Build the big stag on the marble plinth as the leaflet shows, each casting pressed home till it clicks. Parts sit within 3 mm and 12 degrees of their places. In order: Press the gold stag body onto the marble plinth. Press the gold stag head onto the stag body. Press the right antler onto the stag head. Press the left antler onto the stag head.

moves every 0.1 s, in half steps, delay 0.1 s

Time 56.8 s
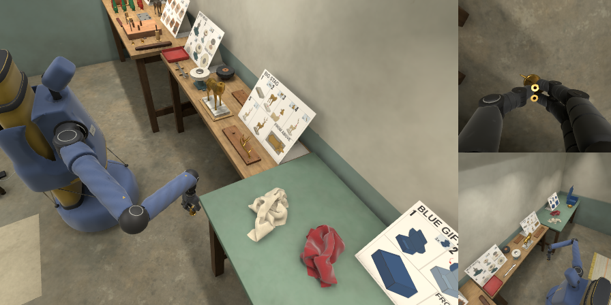C546 R446879492497600505409495542003t500487676i515513678m485513678e404753397

R453432578499462498500e537478539
R453432578499462498500e541474546
R453430578500462500500
R453430578500464500500
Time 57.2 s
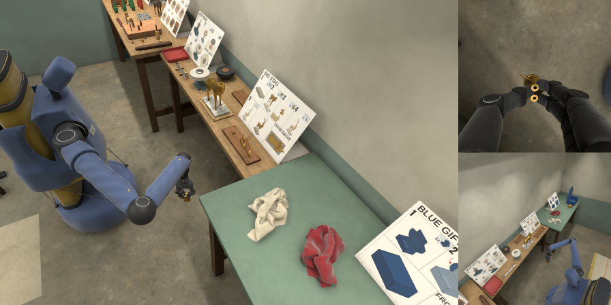C546 R436865509498600504401498515003t500487676i515513678m485513678e411749404

R453430578497464499500
R453432578497462499500e548468567
R453432578497462499500
R453430578497462499500
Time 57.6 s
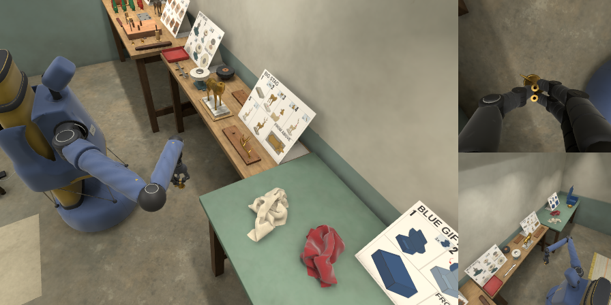C546 R426851525499600502401499487003t500487676i515513678m485513678e421743417

R452430581499462498500
R451432579498464501500e540458585
R453432578498464501500e537454587
R453432578497462499500e534452591
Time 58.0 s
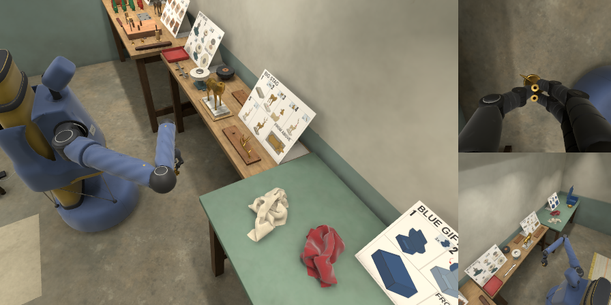C546 R416837542500600500408500461003t500487676i515513678m485513678e430734435

R453430578497462499500t500528484m500474487e530454596
R451430579498462501500e523444595
R451432579498462501500e517438597
R453432578498462501500e511438598
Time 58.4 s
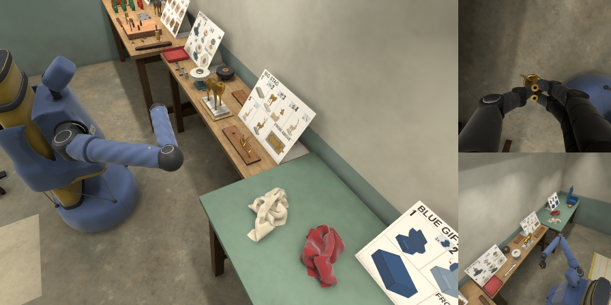C546 R406822558500600499422500437003t500487676i515512678m485512678e437723456

R452432577497464499500e506440598
R452430577497464499500e501438597
R453432578497462502500e495440595
R453432578497462502500e490440594
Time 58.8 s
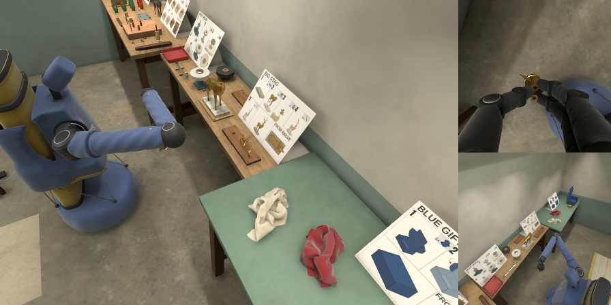C546 R396808574502600497443499418003t500487676i515512678m485512678e439708478

R454434576498464501500e482440589
R454434573498466501500e467412579
R454436573498466501500e460406574
R454432576498464501500e461424576
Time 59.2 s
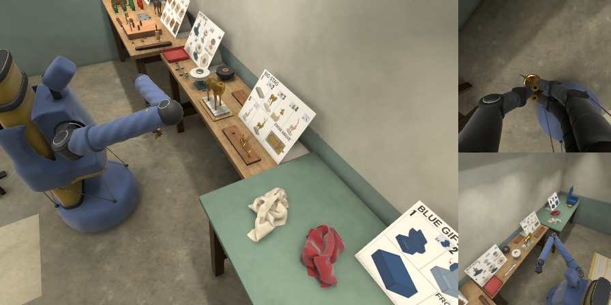C546 R386795590503600495466496406003t500487676i515512678m485512678e434692498

R452432577497462502500e465444578
R453432578497462502500e463450579
R453432578497464502500e459452577
R452432577498464501500e454450573
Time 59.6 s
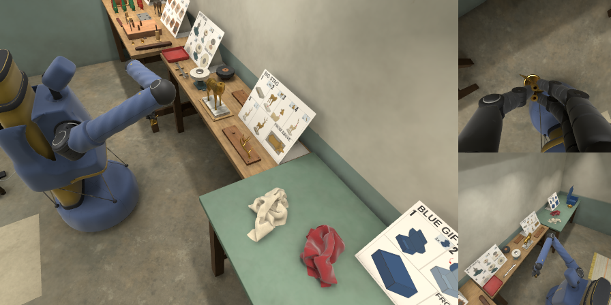C546 R376781606503600493493494400003t500487676i515512678m485512678e426677516

R454438573498466501500e436424561
R459442568498468501500e428418551
R460444563497470502500e424420544
R464448558497472502500e414416536
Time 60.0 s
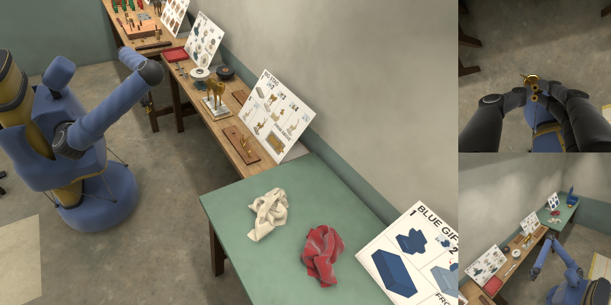C546 R367768621504600492518491402003t500487676i515512678m485512678e412662531

R471454549498476501500e415418524
R477466536501482502500e428432512
R483474526501488502500e439446506
R486476524500490500500e451462508
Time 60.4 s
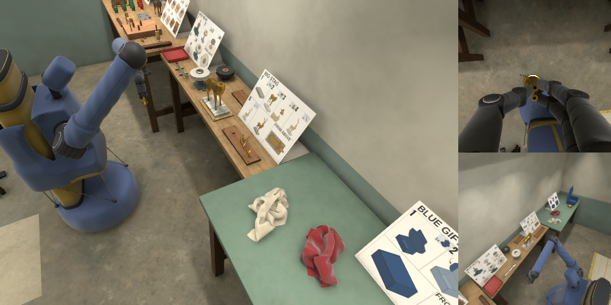C546 R361760631505599491534490406003t500487676i515512678m485512678e394645537

R485478525500490500500e466478513
R485478522501488502500
R488484516501492502500
R493490508500496500500
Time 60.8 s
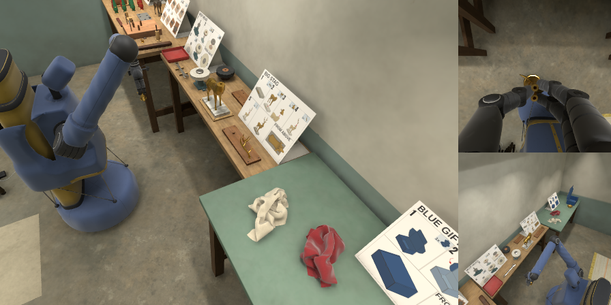C546 R359756635505599491541490410003t500487676i515512678m485512678e386639540

hold
hold
hold
hold
hold
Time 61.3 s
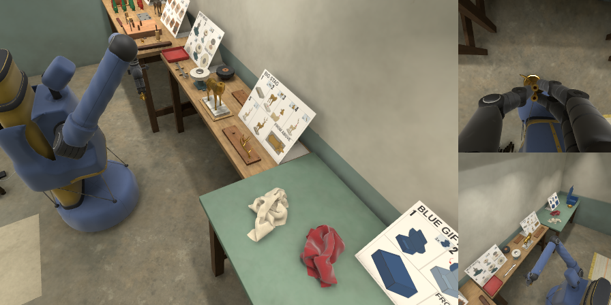C546 R358755636505599491542490410003t500487676i515512678m485512678e385638540

R498500501
hold
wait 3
R496494500
R496488500e499492503
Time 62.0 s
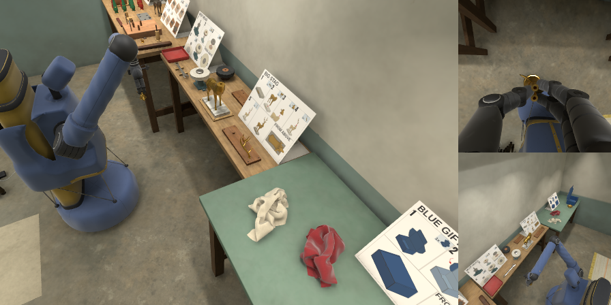C546 R358756636505599491542490410003t500487676i515512678m485512678e385638540

R498480501e501482502
R498474501e501476502
R498468501e501472502
R498462501e501466502
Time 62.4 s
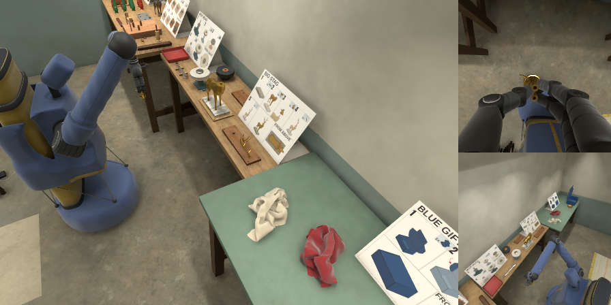C546 R358752636505599491542490410003t500487676i515512678m485512678e384635540

R498454501e501460502
R497450499e500456500
R497444499e499454498
R498448501e499456498
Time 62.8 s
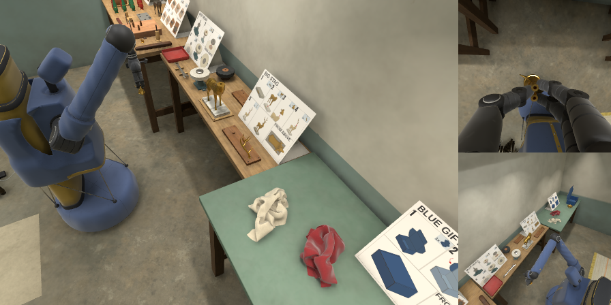C546 R358743636505599491542490410003t500487676i515512678m485512678e384626540

R498456501e501460502
R498456501e501460502
R498454501e501458502
R498454501e501458502
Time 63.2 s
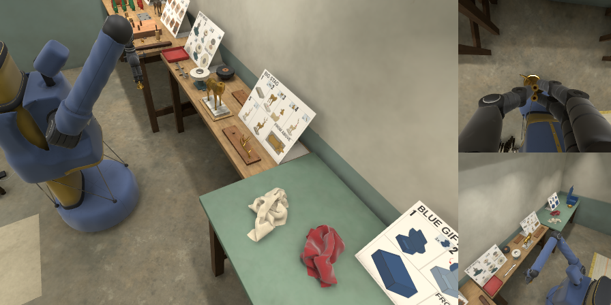C546 R358733636505599491542490410003t500487676i515512678m485512678e384617540

R497456499e501458502
R497458499e501460502
R498456501e501460502
R498456501e501460502
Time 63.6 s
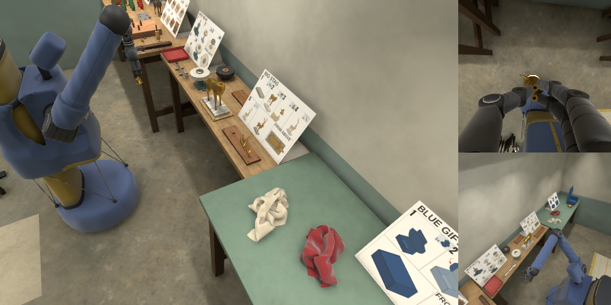C546 R358724636505599491542489410003t500487676i515512678m485512678e384608540

R498456501e502460503
R497456499e501460502
R498456501e501460502
R498456501e501460502
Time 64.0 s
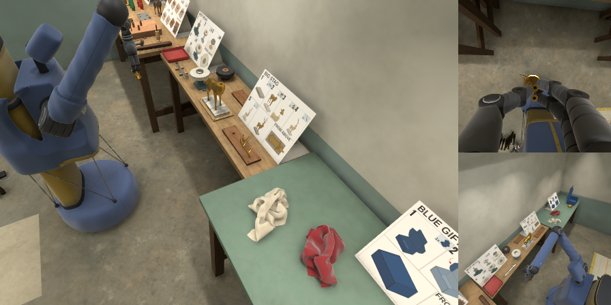C546 R358715636505599491542489410003t500487676i515512678m485512678e384599540

R498456501e502460503
R496454500e501458502
R496454500e501458502
R498456501e501460502
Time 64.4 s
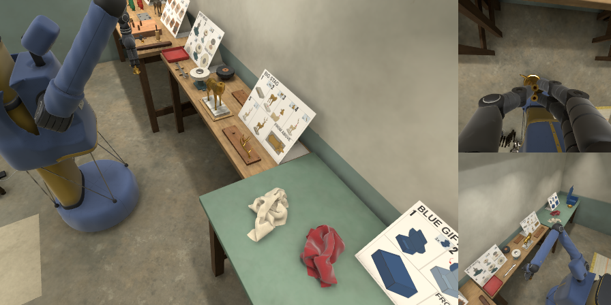C546 R358706636505599491542489410003t500487676i515512678m485512678e384590540

R498458501e504462502
R498454501e501460502
R498454501e501458502
R497454499t500528485m500473486e501458502
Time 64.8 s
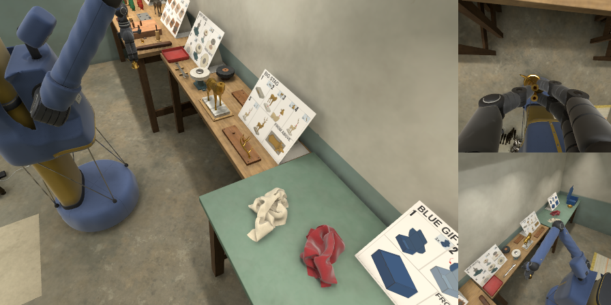C546 R358697636505599491542490410003t500487676i515512678m485512678e384581540

R496456500e502458503
R497456502e501458502
R498454501e501458502
R498454501e501458502
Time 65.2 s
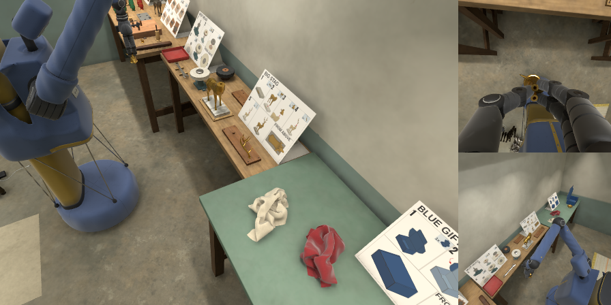C546 R358688636505599491542490410003t500487676i515512678m485512678e384572540

R498454501e501458502
R497454499e501458502
R497452499e501458502
R497452502e501458502
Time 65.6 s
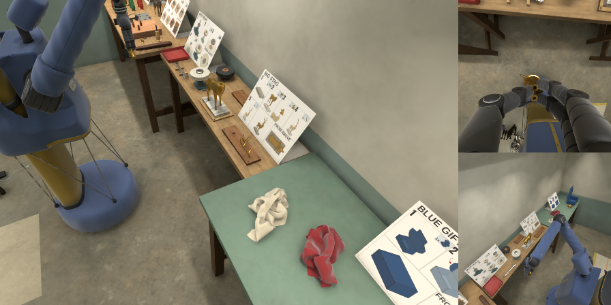C546 R358679636505599491542489410003t500487676i515512678m485512678e384562540

R497454502e501460502
R498458501e501460502
R497458499e502460503
R496456500e502458503
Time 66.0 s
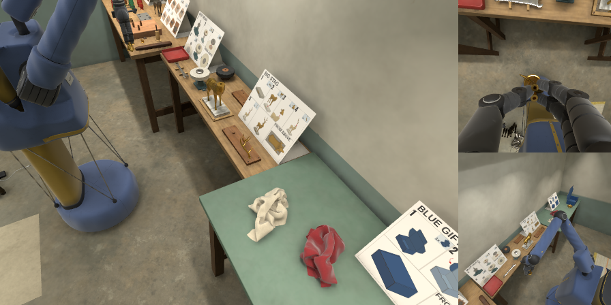C546 R358670636505599491542490410003t500487676i515512678m485512678e384553540

R497456502e502458503
R498460501e505462504
R498466501e507466505
R498474501e504474502
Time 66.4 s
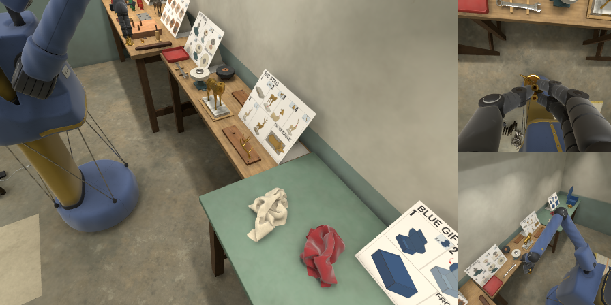C546 R358661636505599491542489410003t500487676i515512678m485512678e384544540

R497480502e501482502
R496486500
hold
hold
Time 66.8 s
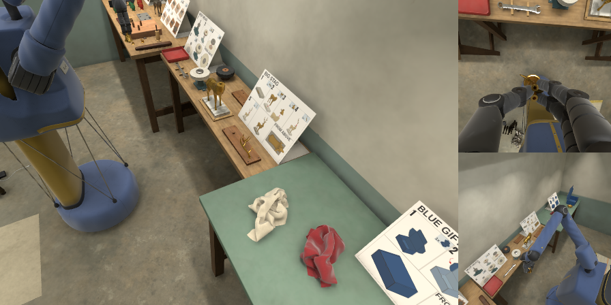C546 R358657636505599491542490410003t500487676i515512678m485512678e385540541

hold
hold
B501498500
B505494500
B509488501
